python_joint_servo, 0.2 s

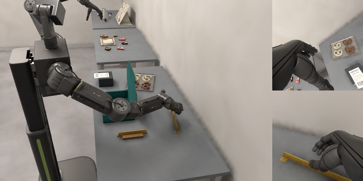R joints 57 30 -59 56 56 -38 49, 715 -207 79, 15 48 -87, 95 -30 0, 20, tips 13 23 105, 20 56 105, 5 56 105, -8 34 55, -18 33 50. L joints 36 133 -9 112 129 -69 11, 347 396 510, 0 0 -100, -100 0 0, 81, tips 13 10 103, 18 -89 104, 3 -90 105, -11 -90 102, -24 -88 86. Torso joints 799. Base. Camera 91 -1194 945, 29 79 -54, 94 -33 3
right.servo_j([0.994, 0.531, -1.029, 0.974, 0.984, -0.661, 0.847])
right.gripper.move(0.020)
right.move_thumb(0.013, 0.023, 0.105)
right.move_index(0.020, 0.056, 0.105)
right.move_middle(0.005, 0.056, 0.105)
right.move_ring(-0.008, 0.034, 0.055)
right.move_little(-0.018, 0.033, 0.050)
left.servo_j([0.628, 2.317, -0.150, 1.946, 2.252, -1.196, 0.190])
left.gripper.move(0.081)
left.move_thumb(0.013, 0.010, 0.103)
left.move_index(0.018, -0.089, 0.104)
left.move_middle(0.003, -0.090, 0.105)
left.move_ring(-0.011, -0.090, 0.102)
left.move_little(-0.024, -0.088, 0.086)
torso.move(0.799)
base.move(0.000, 0.000, 0.000)

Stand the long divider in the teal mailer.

right.servo_j([0.974, 0.489, -1.030, 0.891, 1.003, -0.604, 0.795])
right.move_thumb(0.012, 0.023, 0.105)
right.move_index(0.020, 0.055, 0.106)
right.move_middle(0.005, 0.056, 0.106)
right.move_little(-0.017, 0.033, 0.050)
left.servo_j([0.627, 2.316, -0.149, 1.945, 2.252, -1.195, 0.189])
